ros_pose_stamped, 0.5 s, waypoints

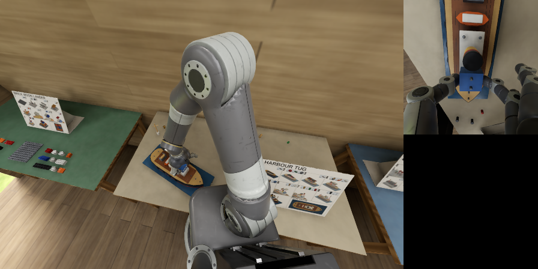R 341 223 151, 3 -2 -100, 78 -63 4, 38, tips 0 -32 175, 30 96 176, 0 30 177, -30 97 176. Base. Camera 11 148 926, 57 -7 -82, -12 -99 0
pose: {position: {x: 0.3412, y: 0.2230, z: 0.1508}, orientation: {x: 0.903, y: 0.429, z: 0.007, w: 0.016}}
gripper: {position: 0.0380}
thumb: {thumb_x: 0.0000, thumb_y: -0.0316, thumb_z: 0.1754}
index: {index_x: 0.0303, index_y: 0.0959, index_z: 0.1761}
middle: {middle_x: 0.0000, middle_y: 0.0297, middle_z: 0.1770}
ring: {ring_x: -0.0303, ring_y: 0.0972, ring_z: 0.1757}
base: {forward: 0.0000, left: 0.0000, turn_left: 0.000}

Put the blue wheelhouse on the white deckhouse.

pose: {position: {x: 0.3411, y: 0.2235, z: 0.1404}, orientation: {x: 0.901, y: 0.434, z: 0.008, w: 0.017}}
gripper: {position: 0.0237}
thumb: {thumb_x: 0.0000, thumb_y: -0.0172, thumb_z: 0.1715}
index: {index_x: 0.0303, index_y: 0.0957, index_z: 0.1762}
middle: {middle_x: 0.0000, middle_y: 0.0078, middle_z: 0.1703}
ring: {ring_x: -0.0303, ring_y: 0.0969, ring_z: 0.1759}
